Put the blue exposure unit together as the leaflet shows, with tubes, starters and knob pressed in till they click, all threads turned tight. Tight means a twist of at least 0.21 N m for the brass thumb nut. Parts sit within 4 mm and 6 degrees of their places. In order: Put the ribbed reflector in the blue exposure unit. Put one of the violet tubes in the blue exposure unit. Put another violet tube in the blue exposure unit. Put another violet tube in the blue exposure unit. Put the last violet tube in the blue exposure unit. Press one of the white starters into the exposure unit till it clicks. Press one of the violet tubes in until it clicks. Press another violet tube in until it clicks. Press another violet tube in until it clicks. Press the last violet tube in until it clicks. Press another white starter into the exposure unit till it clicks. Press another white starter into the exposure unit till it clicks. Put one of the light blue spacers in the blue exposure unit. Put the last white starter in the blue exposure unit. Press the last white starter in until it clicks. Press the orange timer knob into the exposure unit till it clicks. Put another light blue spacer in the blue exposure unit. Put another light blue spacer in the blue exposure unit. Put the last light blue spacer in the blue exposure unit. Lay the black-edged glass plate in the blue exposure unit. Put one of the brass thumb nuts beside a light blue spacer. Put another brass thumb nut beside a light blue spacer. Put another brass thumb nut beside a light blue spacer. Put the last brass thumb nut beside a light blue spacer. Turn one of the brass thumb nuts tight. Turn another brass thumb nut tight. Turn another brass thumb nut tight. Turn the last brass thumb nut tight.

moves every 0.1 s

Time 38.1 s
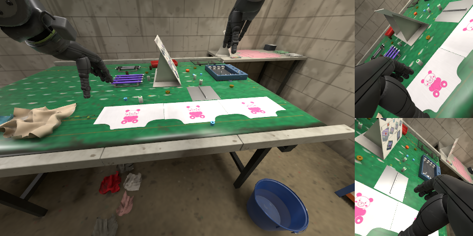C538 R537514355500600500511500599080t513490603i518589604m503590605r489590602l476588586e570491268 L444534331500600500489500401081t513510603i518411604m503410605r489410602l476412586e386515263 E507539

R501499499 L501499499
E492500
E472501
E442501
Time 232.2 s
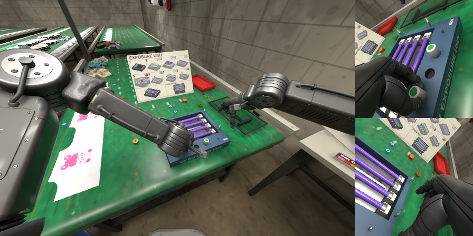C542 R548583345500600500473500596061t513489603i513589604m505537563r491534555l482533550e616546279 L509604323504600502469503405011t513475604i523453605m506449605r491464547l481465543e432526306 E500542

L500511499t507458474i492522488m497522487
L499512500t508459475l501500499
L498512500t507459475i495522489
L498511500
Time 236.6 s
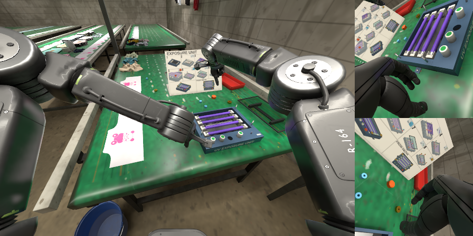C542 R549568398537593494517500599020t512516604i512562605m505537562r492534556l482533550e561529309 L509592322500600500467500406030t512482604i520439605m506440605r492467555l482467550e431518301 E500542

B459551543
B460551542
B462548541
B465544537
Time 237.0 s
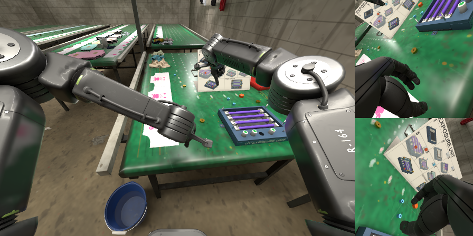C542 R549567398537593494517500599020t512516604i512562605m505537562r492534556l482533550e562530309 L510592322501600500467500406030t512482604i520439606m506440605r492467555l482467550e432518302 E500542

B470538532
B476532527
B482524521
B488515513
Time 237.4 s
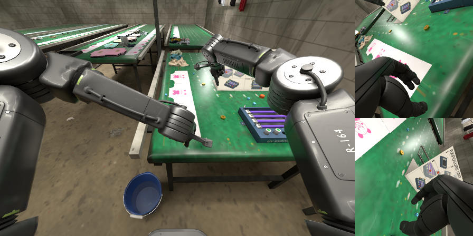C542 R550567399537593494517500599020t512516604i512562605m505537562r492534556l482533550e562530310 L510592323501600500467500406030t512482604i520439605m506440605r492467555l482467550e432519303 E500542

B495506505
hold
hold
hold
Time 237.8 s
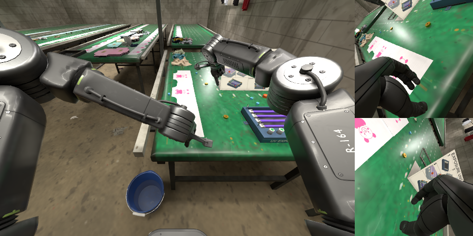C542 R549568399537593494517500599020t512516604i512562605m505537562r492534556l482533550e561530309 L509592323500600500467500406030t512482604i520439606m506440605r492467555l482467550e431519302 E500542

hold
hold
hold
hold
